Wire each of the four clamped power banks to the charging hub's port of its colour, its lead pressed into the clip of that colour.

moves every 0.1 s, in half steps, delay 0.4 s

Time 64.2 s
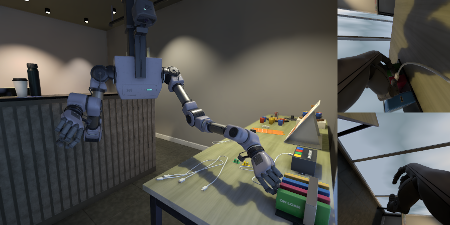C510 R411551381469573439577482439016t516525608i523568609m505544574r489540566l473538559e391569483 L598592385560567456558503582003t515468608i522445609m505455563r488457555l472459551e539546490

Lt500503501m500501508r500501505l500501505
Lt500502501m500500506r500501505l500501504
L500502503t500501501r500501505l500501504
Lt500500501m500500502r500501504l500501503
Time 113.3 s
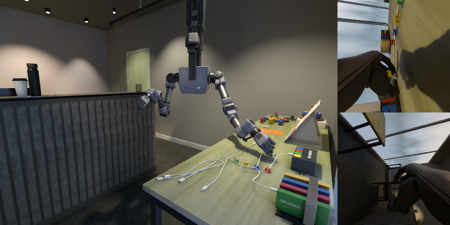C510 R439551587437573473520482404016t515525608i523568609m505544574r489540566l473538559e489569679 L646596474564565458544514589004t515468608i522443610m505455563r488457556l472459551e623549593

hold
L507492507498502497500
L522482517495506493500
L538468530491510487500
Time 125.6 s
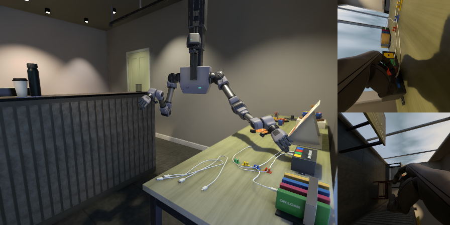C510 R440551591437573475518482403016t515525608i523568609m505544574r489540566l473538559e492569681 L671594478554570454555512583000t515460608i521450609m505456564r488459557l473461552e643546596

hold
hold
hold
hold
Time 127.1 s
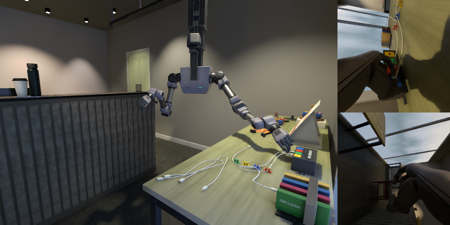C510 R441551590437573474519482403016t515525608i523568609m505544574r489540566l473538559e492569681 L672593477555569453555512583010t516470607i523435609m505456571r489460564l473462558e643546596

L486478512
L479470519
L470460526
L461456535
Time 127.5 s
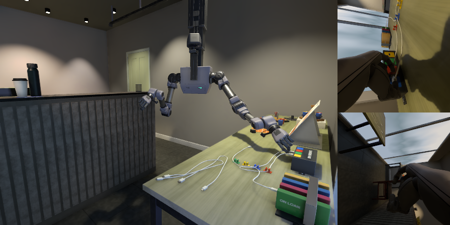C510 R441551590437573474518482403016t515525608i523568609m505544574r489540566l473538559e492569681 L672593477555569453555512583013t516474609i523434609m505457574r489460566l473462560e643546596

L456456538
L463466534
L475478523
L488488511
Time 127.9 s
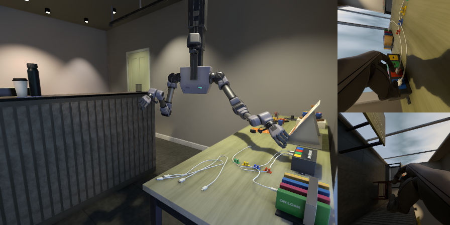C510 R441551590437573474518482403016t515525608i523568609m505544574r489540566l473538559e492569681 L667586481555569453555512583012t516473608i523435610m505457574r489460566l473462560e647550603

hold
hold
hold
hold
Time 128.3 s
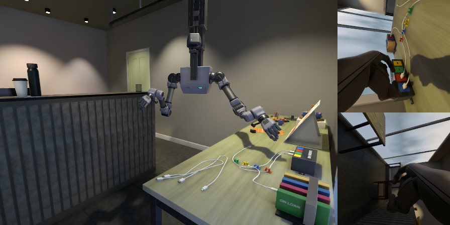C510 R441551591437573474518482403016t515525608i523568609m505544574r489540566l473538559e492569681 L659579488555569453555512583012t516473608i523435610m505457574r489460566l473462560e650553610

B501499501
B503497503
B507493507
B511489511
B515485514
B519481518
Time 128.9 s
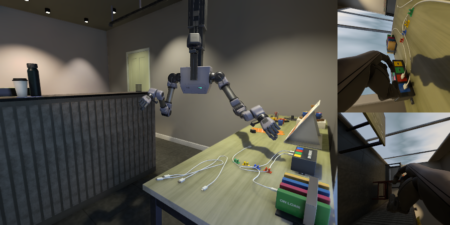C510 R441551590437573474519482403016t515525608i523568609m505544574r489540566l473538559e492569681 L659578488555569453555512583012t516473608i523435610m505457574r489460566l473462560e650553610

B522477521
B525475524
B529472528
B533468532
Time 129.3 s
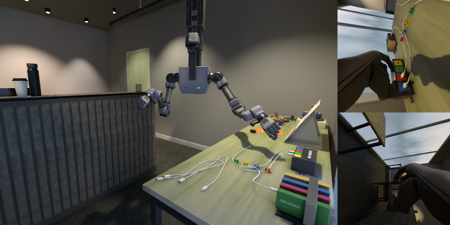C510 R438551584438573472521482404016t515525608i523568609m505544574r489540566l473538559e487569676 L659578489556569455553512584012t516473608i523435610m505457574r489460566l473462560e647553610

B536465534
B538463536
B541460538
B544457542
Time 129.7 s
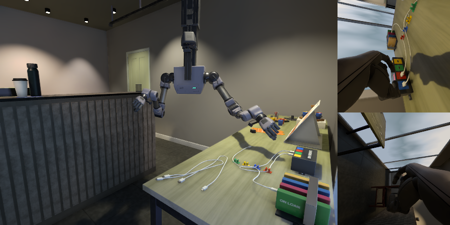C510 R432551569440573468528482406016t515525608i523568609m505544574r489540566l473538559e473569664 L659578490559569459546512588012t516473608i523435610m505457574r489460566l473462560e638553610

B546456544
B547455545
L503500500 B550453547
B551451548
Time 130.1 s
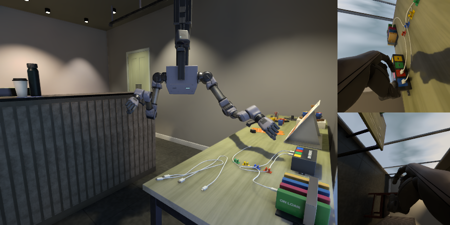C510 R424551544444573462538482409016t515525608i523568609m505544574r489540566l473538559e455569643 L659578490563569466537512592012t516473608i523435610m505457574r489460566l473462560e625553607

B553450549
B553450550
B555448552
B554448551
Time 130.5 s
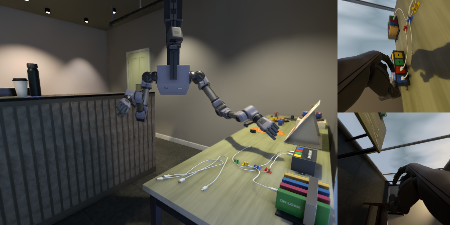C510 R419551513449573455550482415016t515525608i523568609m505544574r489540566l473538559e436569615 L658578491567569475524512596012t516473608i523435610m505457574r489460566l473462560e609553603

B553449550
B553450550
B554450551
B553450549
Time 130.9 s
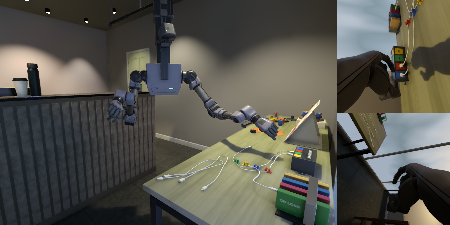C510 R417551477457573447563482424016t515525608i523568609m505544574r489540566l473538559e419569581 L657578493571569485509512599012t516473608i523435610m505457574r489460566l473462560e591553595

B551452547
B550452547
B547455545
B547455545
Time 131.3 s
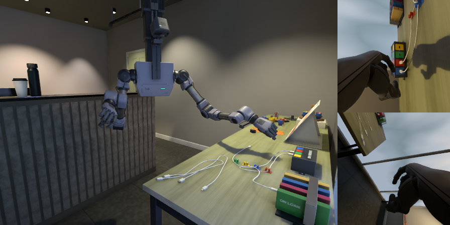C510 R421551442465573441574482435016t515525608i523568609m505544574r489540566l473538559e407569545 L656578494572569496494512599012t516473608i523435610m505457574r489460566l473462560e575553585

B544458542
B542459540
B539462537
B536465534
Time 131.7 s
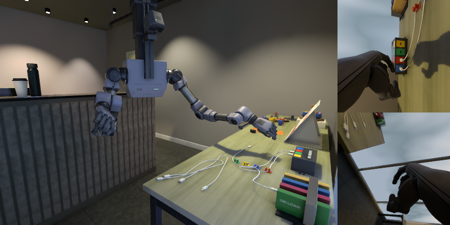C510 R430551410474573437582482446016t515525608i523568609m505544574r489540566l473538559e401569509 L655578494572569506480512597012t516473608i523435610m505457574r489460566l473462560e562553573

B533467532
B530470529
B526474525
B523478521
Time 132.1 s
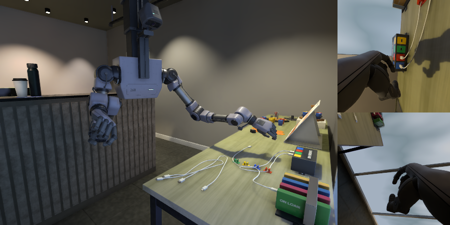C510 R441551383482573434588482456016t515525608i523568609m505544574r489540566l473538559e400569479 L654578494570569515468512594012t516473608i523435610m505457574r489460566l473462560e552553562

B519482518
B515484515
B512488512
B508492508
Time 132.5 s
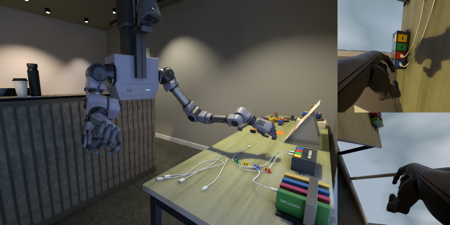C510 R451551365488573433592482464016t515525608i523568609m505544574r489540566l473538559e402569457 L653578494569569521460512591012t516473608i523435610m505457574r489460566l473462560e546553553

B504496504
hold
hold
hold
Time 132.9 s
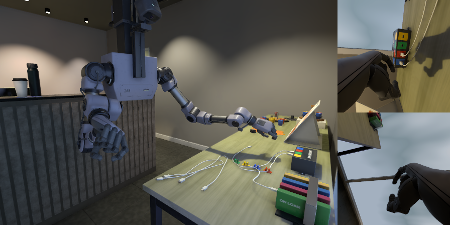C510 R457551356491573432593482468016t515525608i523568609m505544574r489540566l473538559e404569445 L653578495568569525456512589012t516473608i523435610m505457574r489460566l473462560e543553548

hold
L492502510499496498500i500499500
L483504524499492496500
L469508546500488493500
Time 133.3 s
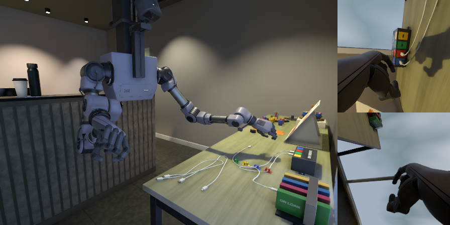C510 R458551355492573433593482469016t515525608i523568609m505544574r489540566l473538559e404569444 L653578495568569525455512588012t516473608i523435610m505457574r489460566l473462560e543553547

L461510562499482488500
L454520569498480487500
L454532567498480487500
L458544559499482488500
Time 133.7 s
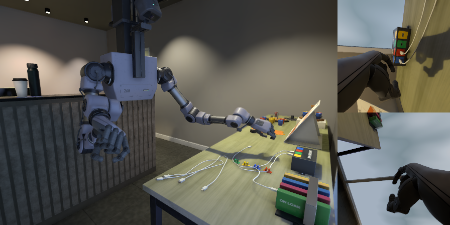C510 R458551355492573432593482469016t515525608i523568609m505544574r489540566l473538559e404569444 L651579497568568527452513587012t516473608i523434610m505457574r489460566l473462560e541554550

L465550551500484490500
L475542537500488493500
L485526523499494496500
L494512512
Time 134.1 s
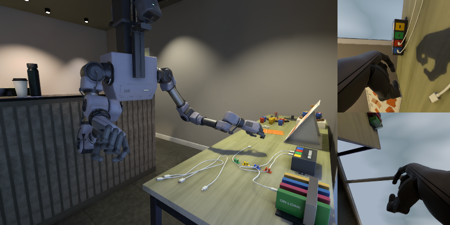C510 R458551355492573433593482469016t515525608i523568609m505544574r489540566l473538559e404569444 L642582512569563536442519580013t516473608i523434610m505457574r489460566l473462560e533555565

hold
hold
hold
L500506500
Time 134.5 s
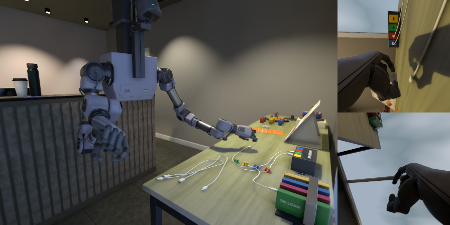C510 R458551355492573432593482469016t515525608i523568609m505544574r489540566l473538559e404569444 L636591520569559541437522574013t516473608i523434610m505457574r489460566l473462560e527556570

L501514502
L504526502500502500500
L504532502
L504532502500502500500
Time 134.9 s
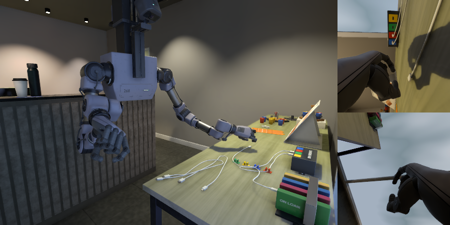C510 R458551355492573432593482469016t515525608i523568609m505544574r489540566l473538559e404569444 L636591521570559541437522574013t516473608i523434610m505457574r489460566l473462560e527555571

L501528502
L500522500
L500518500
L500510500
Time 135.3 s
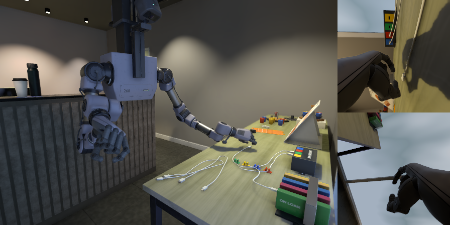C510 R458551355492573432593482469016t515525608i523568609m505544574r489540566l473538559e404569444 L637597521570559541438522575013t516473608i523434610m505457574r489460566l473462560e526557569

L501504502
Lt500501500
L500502500
hold
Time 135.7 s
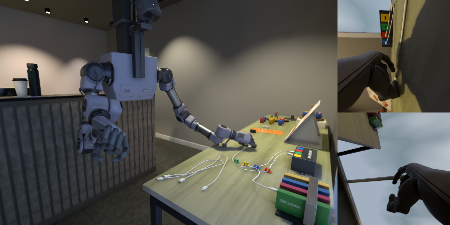C510 R458551355492573432593482469016t515525608i523568609m505544574r489540566l473538559e404569444 L637601521570559541438522575012t515473608i523434610m505457574r489460566l473462560e526558567

hold
L501502502t501499501i500502500
Lt501496501i500505500
L501504502
L501506502i499505500
Lt501498500i499505500
hold
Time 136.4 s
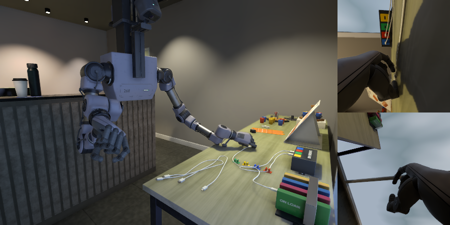C510 R458551355492573432593482469016t515525608i523568609m505544574r489540566l473538559e404569444 L637602521570559541438522575012t514472608i523435610m505457574r489460566l473462560e526558567

Lt501497500i499505500
Lt501497500i500505500
L498506504501500502500t501497500i500505500
Lt501501500i500501500
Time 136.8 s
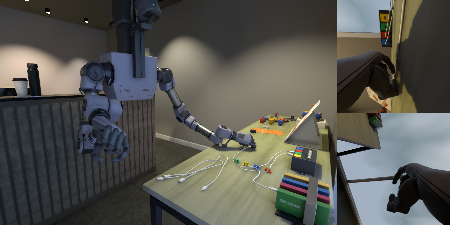C510 R458551355492573432593482469016t515525608i523568609m505544574r489540566l473538559e404569444 L637602521570559540438522575005t514469608i522440610m505457574r489460566l473462560e526558567

Lt501494497i499507496m500500499r500500499l500500499
L496506505t502487493i499512492m500500497r500500497l500500497
L498500504503500498500t503483491i499517489
L497490502505500494500m500500497r500500497
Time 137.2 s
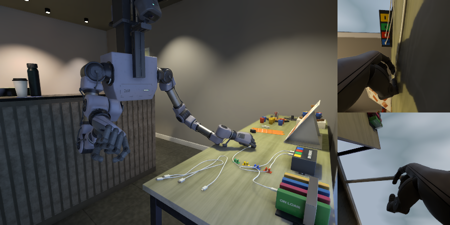C510 R458551355492573432593482469016t515525608i523568609m505544574r489540566l473538559e404569444 L637602521570559540438522575002t515467609i522442610m505457574r489460566l473462560e526558567

L497466500508500487500t503483492m500500497r500500497l500500498
L499442498511500480500t502487494i499513493m500500497l500500498
L500426500515500477500t501492497i499508496m500500497r500500497l500500498
L497422500516500474500t501493497m500500497r500500497l500500498
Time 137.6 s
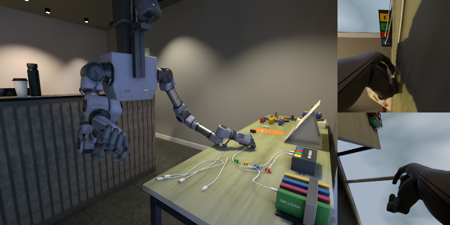C510 R458551355492573432593482469016t515525608i523568609m505544574r489540566l473538559e404569444 L637602521571558541438522575001t515466608i522443609m505457572r489460563l473462557e526558567

L499436498514500478500m500500497l500499498
L500458500510500486500t502491496i499510495m500500497r500499497l500499498
L500480500504500492500t502492496i500509495m500500497l500499498
L500494500502500496500i499508496l500499498
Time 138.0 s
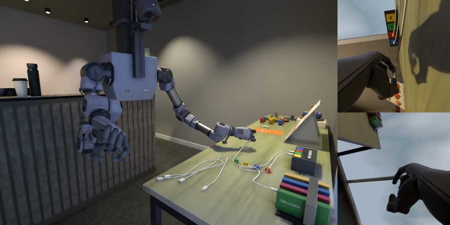C510 R458551355492573432593482469016t515525608i523568609m505544574r489540566l473538559e404569444 L637588521578543546442524578001t515466608i522443610m505456568r489460560l473462555e526556570

Li499508495m500499498r500499499
Lr500498499l500499499
L500498497
L496488488500504500500
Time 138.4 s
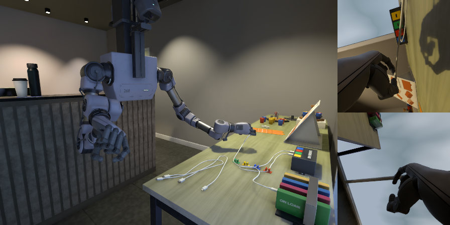C510 R458551355492573432593482469016t515525608i523568609m505544574r489540566l473538559e404569444 L637580521582532548444525579001t515466608i522444610m505456564r488459557l473461552e527555573

L490472475500508497500
L482452457501514494500
L475434440503520493500
L470424430501522492500
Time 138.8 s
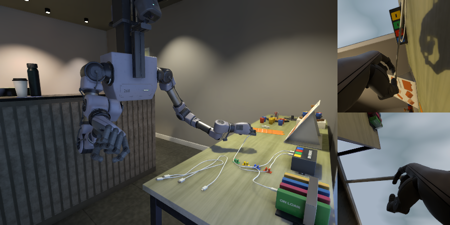C510 R458551355492573432593482469016t515525608i523568609m505544574r489540566l473538559e404569444 L637580521582532548444524579001t515466608i522444610m505455563r488457556l472460551e527555572

L471422428501524492500
L471422428501524492500
L470420423501524492500t501493497
L467430418501524492500t501491496i499509494
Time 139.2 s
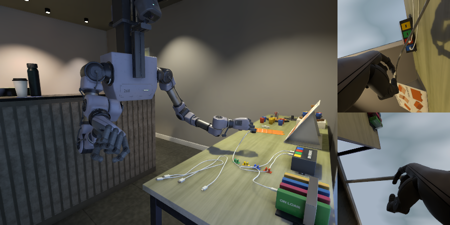C510 R458551355492573432593482469016t515525608i523568609m505544574r489540566l473538559e404569444 L633568510588528538455525586001t515466608i522444610m505455563r488457556l472460551e527555573

L466444414501524492500t502489495i499511493
L463460406501522492500t502487494i499513492
L461470400501522492500t503485493i499514491
L461474396501524492500t503484492i499516490
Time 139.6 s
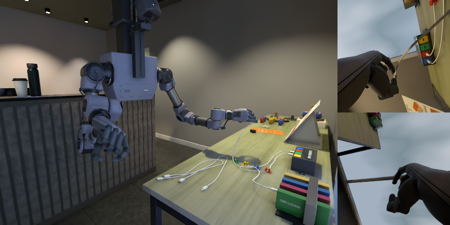C510 R458551355492573432593482469016t515525608i523568609m505544574r489540566l473538559e404569444 L626551493595522522473527592001t515466608i522444610m505455563r488457556l472460551e526557569

L460474394503524490500t503483491i499516489
L462476397503522490500t503482490i499517488
L461478396501522492500
L462486394501526494500
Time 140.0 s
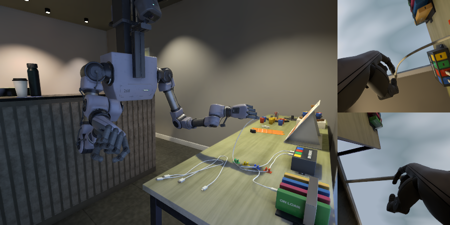C510 R458551355491573432593482469016t515525608i523568609m505544574r489540566l473538559e404569444 L618542471598516506490527596001t515466608i522444610m505455563r488457556l472460551e520565551

L467500398502528496500
L472518398503530498500
L476532397503534500500
L478540396502536503500
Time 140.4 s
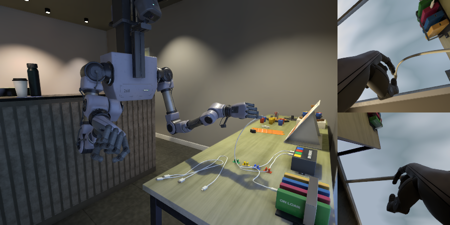C510 R458551355491573432593482469016t515525608i523568609m505544574r489540566l473538559e404569444 L610537448599510489508526596001t515466608i522444610m505455563r488457556l472460551e510569526

L478542396502536503500
L478544396502536503500
L479544397502536503500
L480544402503534505500
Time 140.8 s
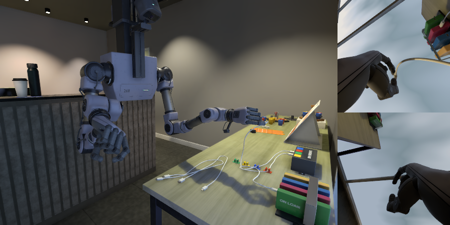C510 R458551355491573432593482469016t515525608i523568609m505544574r489540566l473538559e404569444 L604540424594509467530525592001t515466608i522444610m505455563r488457556l472460551e507566512

L482548412505532504500
L485556444509528509500
L490566485512520511500
L494578526519510513500
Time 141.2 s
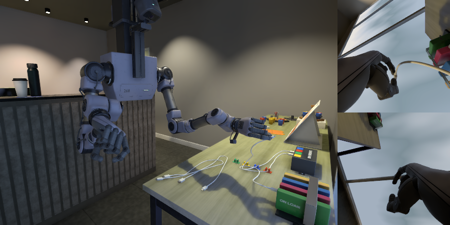C510 R458551355492573432593482469016t515525608i523568609m505544574r489540566l473538559e404569444 L598549401583511445551525582001t515466608i522444610m505455563r488457556l472460551e512562503

L496582554523502515500t503484492i499516490
L499584564524500517500t502488495i499512493m500499499l500499499
L502580558524500517500t502492497i500509495
L510570535527500520500
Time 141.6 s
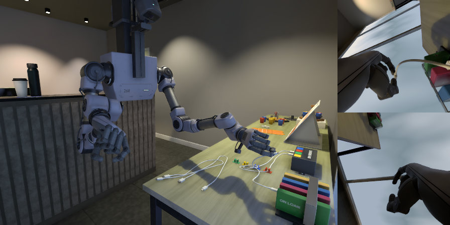C510 R458551355492573432593482469016t515525608i523568609m505544574r489540566l473538559e404569444 L595561391572519433563524574001t515466608i522444610m505455563r488457556l472460551e519557499

L520560508527500525500
L530550486524500524500t501490496i499510494m500500501
L533542474519500521500t502488495i499511493
L530530474512500514500t502487494i499513492l500500501
